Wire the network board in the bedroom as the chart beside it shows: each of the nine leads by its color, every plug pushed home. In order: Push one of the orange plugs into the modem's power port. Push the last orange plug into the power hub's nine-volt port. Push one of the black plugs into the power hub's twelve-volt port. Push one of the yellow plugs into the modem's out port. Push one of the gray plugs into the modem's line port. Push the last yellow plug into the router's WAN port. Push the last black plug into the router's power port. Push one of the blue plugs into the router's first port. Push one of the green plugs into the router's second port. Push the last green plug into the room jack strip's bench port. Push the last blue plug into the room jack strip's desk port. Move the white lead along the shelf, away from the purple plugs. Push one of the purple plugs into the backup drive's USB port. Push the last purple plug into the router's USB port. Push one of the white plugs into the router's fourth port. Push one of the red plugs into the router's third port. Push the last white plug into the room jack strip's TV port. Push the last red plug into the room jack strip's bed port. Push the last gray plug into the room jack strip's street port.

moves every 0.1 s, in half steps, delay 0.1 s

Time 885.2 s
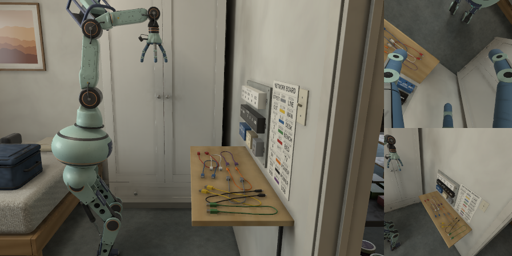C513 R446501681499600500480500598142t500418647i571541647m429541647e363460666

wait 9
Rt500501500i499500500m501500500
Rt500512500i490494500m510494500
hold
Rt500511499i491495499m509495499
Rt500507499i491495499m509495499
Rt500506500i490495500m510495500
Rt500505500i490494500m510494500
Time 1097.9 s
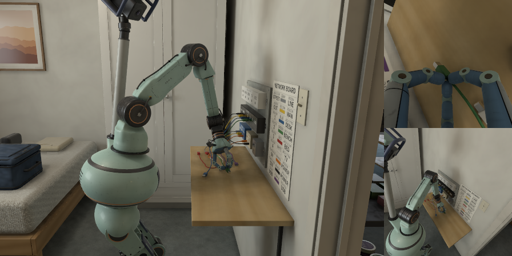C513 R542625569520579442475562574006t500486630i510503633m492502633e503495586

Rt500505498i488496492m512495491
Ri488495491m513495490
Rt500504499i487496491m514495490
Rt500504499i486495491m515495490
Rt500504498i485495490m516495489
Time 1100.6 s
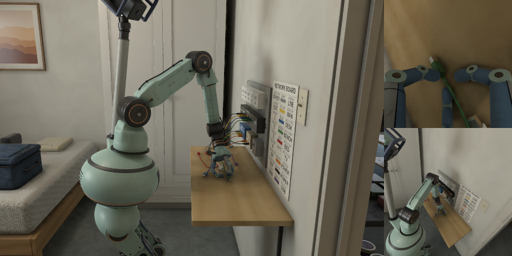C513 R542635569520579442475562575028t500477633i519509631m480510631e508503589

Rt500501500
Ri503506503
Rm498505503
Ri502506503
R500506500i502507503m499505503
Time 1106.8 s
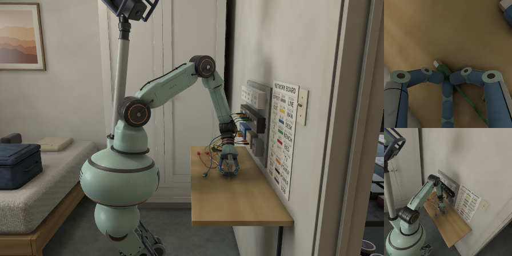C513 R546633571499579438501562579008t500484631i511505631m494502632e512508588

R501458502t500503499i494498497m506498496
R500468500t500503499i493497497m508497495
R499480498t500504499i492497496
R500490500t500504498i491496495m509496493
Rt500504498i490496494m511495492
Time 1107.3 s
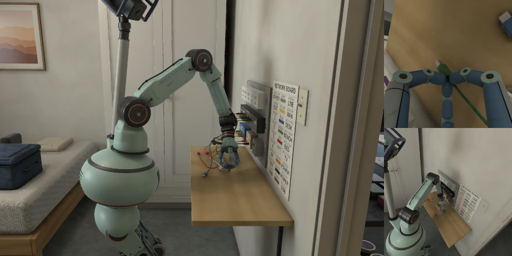C513 R546625571500579438501562579005t500487631i511505632m493502633e508501586

Rt500505498i489495493m512495491
Rt500505498i489495492
Ri488494491m514494489
Rt500506497i487493490
R494484506i486494490m515494488
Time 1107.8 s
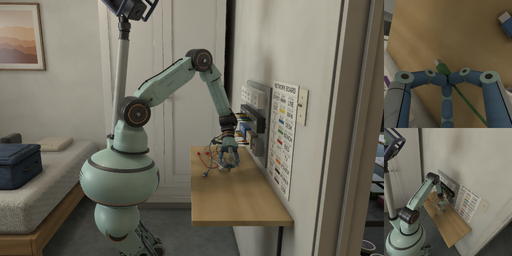C513 R546625571500578438501562578002t500489630i510503632m494501633e508501586

R487460513t500506497i485494490m515494488
R476430521i485494489m516493487
R468406528t500507496i484494488m517493486
R466392535t500508495i483494487m518492485
R463392534m519492485
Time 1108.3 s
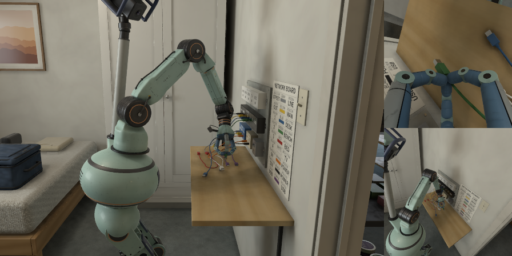C513 R541608576500579438501562579001t500490630i510502632m494501633e499491585

R469396540507496500500t500509494i482493485m519492483
R477406544516488499500t500510494i481493485m520491483
R490424550528476496500t500510493i480493484m521491482
R504444553538466492500
R510456556543460488500i480492483
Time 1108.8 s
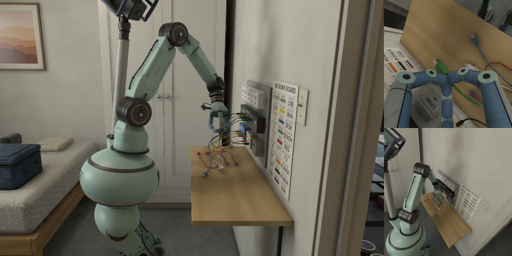C513 R535584589510587452491549587001t500490631i509502633m494501634e480474578

R510460558546460486500
R508460559547460484500t500511492
R508462559546462482500
R508462559544462476500m521490481
R509464561542462470500
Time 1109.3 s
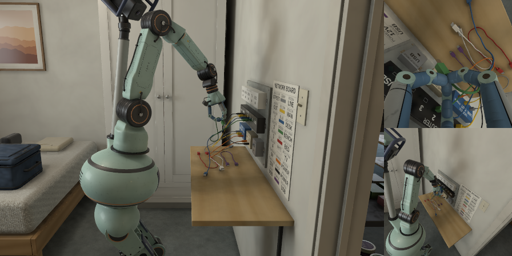C513 R538574606533594499462514591001t500491631i509502633m494501634e463464564

R506466560540464466500
R505468562538464463500
R506472563537468461500
R509474564536470460500
R509478564534474461500
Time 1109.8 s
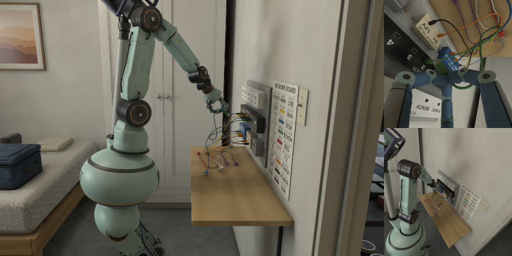C513 R541564624555572543436502577001t500491631i509501633m494501634e454462557

R510478563534478461500
R513480563535484462500
R518480563535490462500
R525482560535496462500
R533482557534500461500
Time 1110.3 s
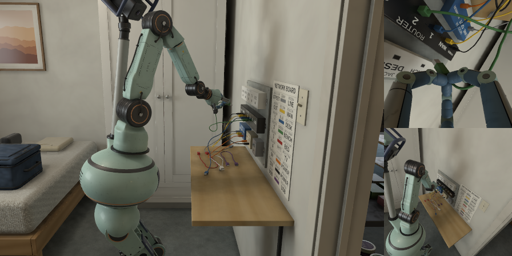C513 R545557642565533568427505568001t500491631i509501633m494501634e464464565

R541482552536504460500
R550480546536508460500
R550488532527506468500
R547496517515504483500
R532500505
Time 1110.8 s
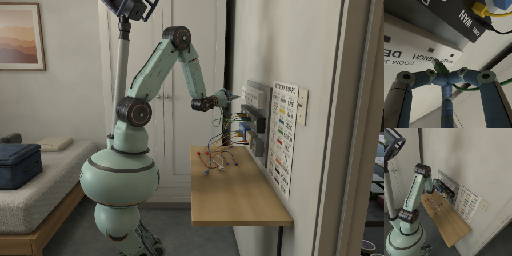C513 R558551653572492569432510572000t500491631i509501633m494501634e483477582

R514500500
hold
hold
R501502502508496502500
R502504503517492503500
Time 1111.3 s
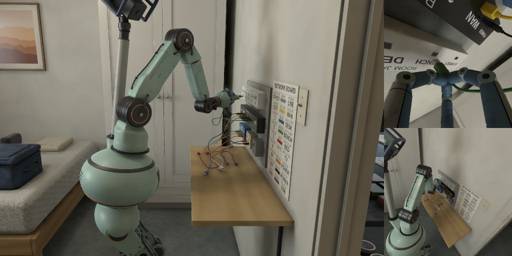C513 R561550654572489568432508573000t500491631i509501633m494501634e486479583

R505504504518492505500
R504504502515492504500
R503502501511494502500
hold
hold
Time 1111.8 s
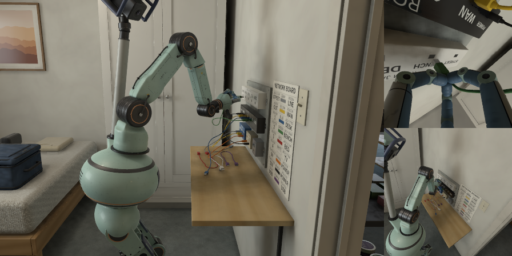C513 R562551654568482571427497569000t500491631i509501633m494501634e491483585

hold
R504500499
R509500499498500501500
R509500499
R507498500
R507500500
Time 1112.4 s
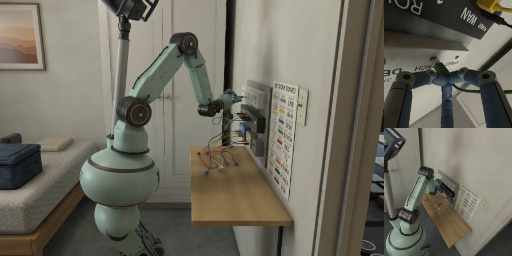C513 R563551654568483571427497569000t500491631i509501633m494501634e491483584

R506500501
R506500501
R504500499
hold
hold
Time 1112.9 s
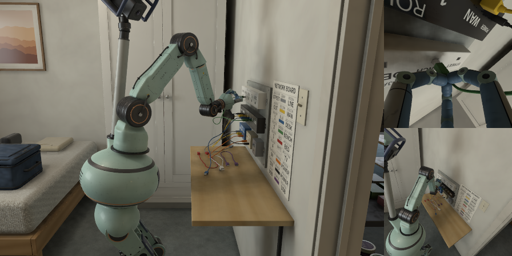C513 R565551654568483571427497569000t500491631i509501633m494501634e492484584

hold
R504500499
R507500500
R510500501
R514500500
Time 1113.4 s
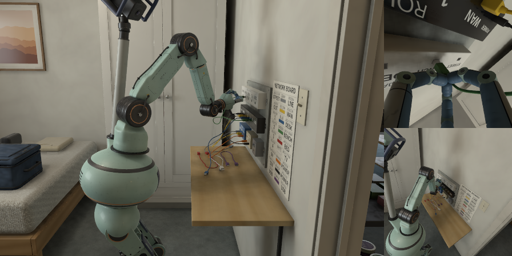C513 R565551654568483571427497569000t500491631i509501633m494501634e492484584

R516502499
R516502499
R518500498i480492483
R521500498
R521500498m522489481
